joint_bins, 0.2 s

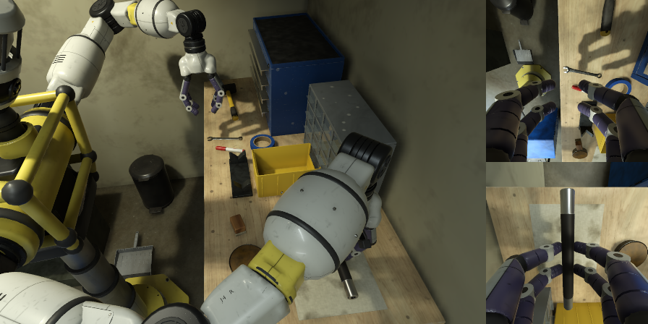R joints 101 30 -91 67 98 -98 -137, 859 -324 131, -1 1 -100, -100 9 1, 20, tips 29 -20 234, 29 25 234, -29 25 234, -29 -21 233. L joints 137 60 -122 112 -60 86 40, 576 416 191, -1 -14 -99, 99 -10 0, 52, tips 29 39 234, 29 -39 235, -29 -39 235, -29 39 235. Torso joints 590. Camera 562 -723 883, 10 73 -68, 98 -20 -6

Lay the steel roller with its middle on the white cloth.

120 131 125 133 124 137 129 6 128 128 128 128 128 128 128 128 128 128 128 128 128 129 128 129 128 128 128 65 128 128 128 128 128 128 128 128 128 128 128 128 129
